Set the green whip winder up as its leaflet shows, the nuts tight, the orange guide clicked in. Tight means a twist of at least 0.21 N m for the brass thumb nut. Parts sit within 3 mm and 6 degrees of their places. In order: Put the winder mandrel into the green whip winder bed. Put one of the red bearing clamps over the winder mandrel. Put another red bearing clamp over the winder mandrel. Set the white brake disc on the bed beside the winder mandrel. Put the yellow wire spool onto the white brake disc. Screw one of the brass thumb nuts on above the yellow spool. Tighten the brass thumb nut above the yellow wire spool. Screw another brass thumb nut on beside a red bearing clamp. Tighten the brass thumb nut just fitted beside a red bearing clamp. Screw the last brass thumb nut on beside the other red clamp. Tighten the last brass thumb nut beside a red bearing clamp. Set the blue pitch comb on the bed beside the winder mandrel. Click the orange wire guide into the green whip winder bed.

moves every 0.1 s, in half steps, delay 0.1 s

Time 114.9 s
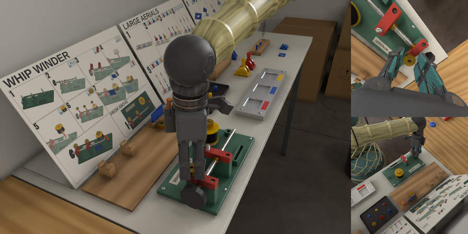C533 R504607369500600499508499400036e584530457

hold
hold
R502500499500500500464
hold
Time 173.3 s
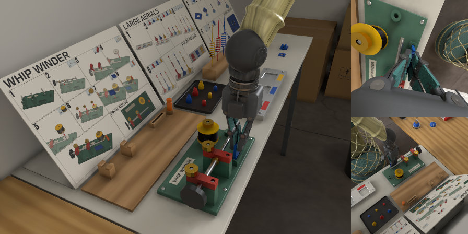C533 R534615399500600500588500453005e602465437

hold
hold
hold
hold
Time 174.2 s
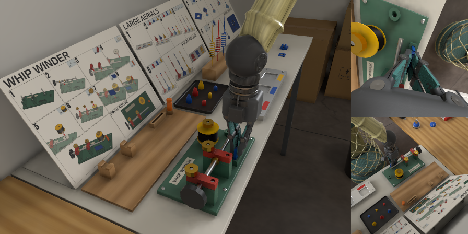C533 R534618399500600500588500453005e600467436

hold
hold
R500502500500500500510
R500502500500500500508
hold
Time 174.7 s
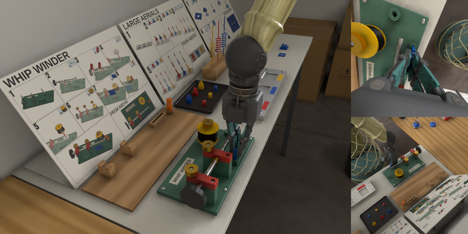C533 R535619399500600500588500453016e600467436

hold
hold
hold
R502476499
R498450501
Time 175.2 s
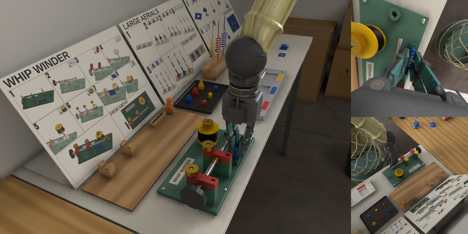C533 R535618399500600500588500453014e601466436

R491428511
R480426523
R459448547500498500500
R442478567499496498500
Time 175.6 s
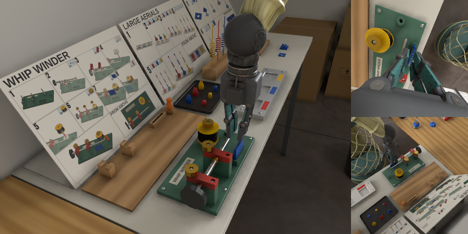C533 R531604403500600500588500453014e607461443

R434494579499496498500
R431496582500496500500
R431494579
R433494578501498502500
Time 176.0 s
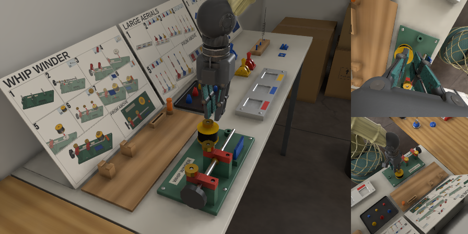C533 R517602420501600500590499455014e605470454

R431496579501496502500
R431498579501496502500
R433496578501496502500e480546517
R433494578
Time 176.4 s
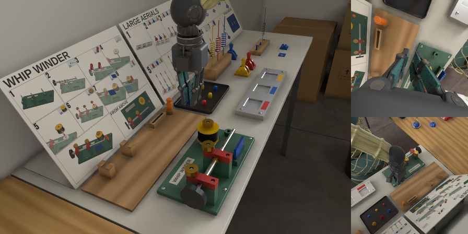C533 R503601437501600500591499458014e602481460

R437498574501498502500
R445504567501498502500
R459514547501498502500
R474518525501498502500
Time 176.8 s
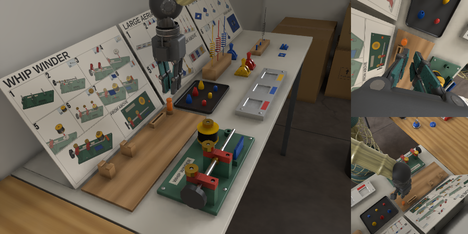C533 R490601452501600500591499459014e597492462

R491512508
R497504500
hold
hold
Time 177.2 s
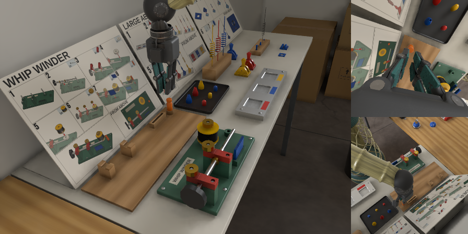C533 R488603454500600500592500460014e596494462

hold
hold
R504522505500500500522
R507544508
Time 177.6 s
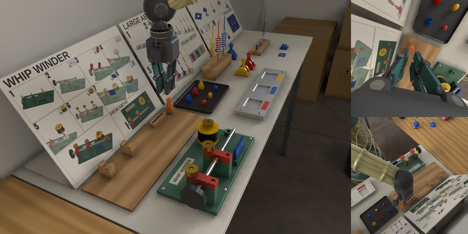C533 R488605454500600500592500460014e596494463

R506560510
R505556512
R505548509
R504534507
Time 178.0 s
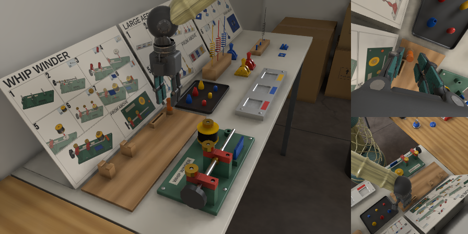C533 R489617457500600500592500460036e595501464

R503520503
hold
hold
hold
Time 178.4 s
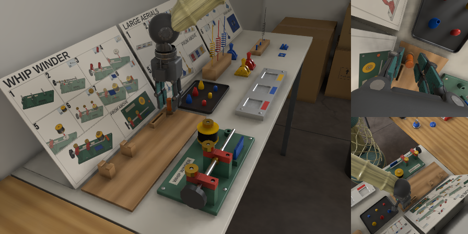C533 R490619457500600500592500460036e594502465

hold
hold
R500500500500500500464
hold
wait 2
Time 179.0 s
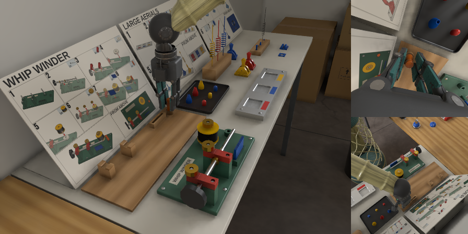C533 R490619457500600500592500460014e594502465

hold
hold
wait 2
R502474499
R506450495
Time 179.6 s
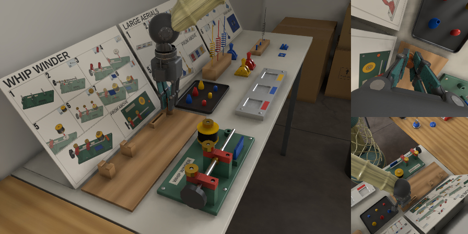C533 R490619457500600500592500460013e595501465

R531448475500502500500e523440496
R560466453
R576484438500504500500
R584494432499506498500
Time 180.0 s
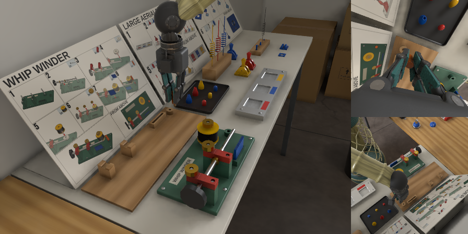C533 R498610451499600500591501459013e601487464

R587500432
R587500432500504497500
R585502430500504497500
R584502432499504498500
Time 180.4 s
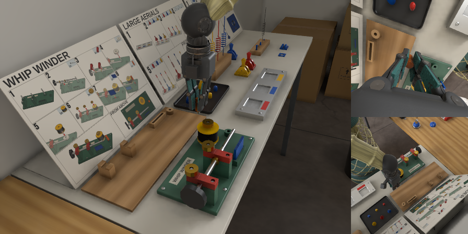C533 R516610436500600501590501456013e607474460

R575504440499504498500
R560506453499504498500
R536510471
R515514487
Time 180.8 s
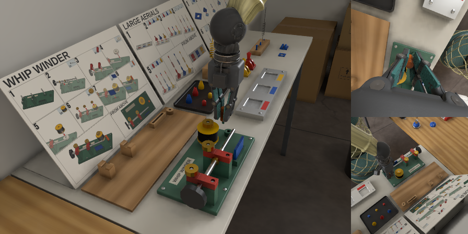C533 R531611425500600500588500453013e609467455

R503514497
R502510499
R500504497
R499502498
